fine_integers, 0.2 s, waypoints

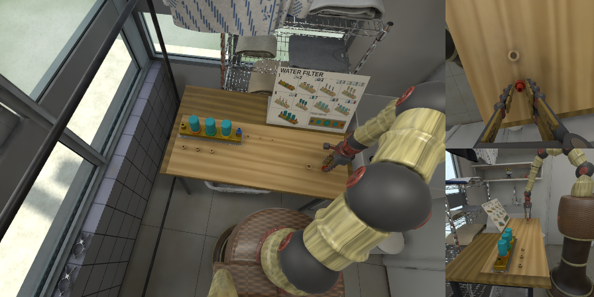R 461 -320 66, 0 1 -100, 96 -27 -1, 28. Base. Camera 41 189 1071, 44 2 -90, 5 -100 0
46127,-32040,6565,-24964,-18933,-14,2830,0,0,0

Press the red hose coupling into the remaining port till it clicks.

46070,-31992,6078,-24942,-18913,-3,32,13,8,1
